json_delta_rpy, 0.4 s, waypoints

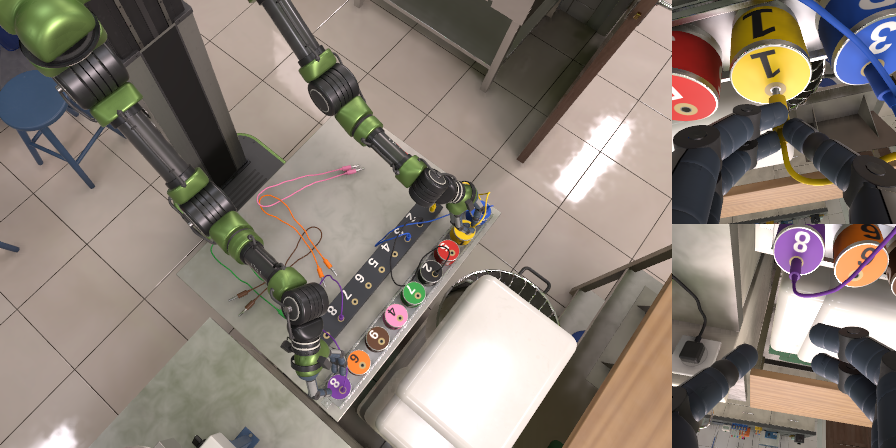R 836 -340 223, 53 -2 -85, -24 96 -17, 36, tips 0 -27 146, 12 26 147, -12 26 146. L 857 224 115, 53 2 -85, 24 95 18, 0, tips 0 8 145, 12 -6 146, -12 -8 147. Base. Camera 855 -362 1369, -21 26 -94, 76 65 1

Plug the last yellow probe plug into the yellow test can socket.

{"right": {"position": {"x": 0.8, "y": 0.1, "z": -0.6}, "rotation": {"roll": -0.1, "pitch": 0.1, "yaw": 0.0}, "thumb": {"thumb_x": 0.0, "thumb_y": -0.1, "thumb_z": 0.0}, "index": {"index_x": 0.0, "index_y": -0.1, "index_z": 0.1}, "middle": {"middle_x": 0.0, "middle_y": -0.1, "middle_z": 0.1}}, "left": {"position": {"x": -1.6, "y": 0.1, "z": -27.2}, "thumb": {"thumb_x": 0.0, "thumb_y": -5.9, "thumb_z": -1.9}, "index": {"index_x": 0.0, "index_y": 5.0, "index_z": -1.7}, "middle": {"middle_x": 0.0, "middle_y": 5.9, "middle_z": -2.4}}}
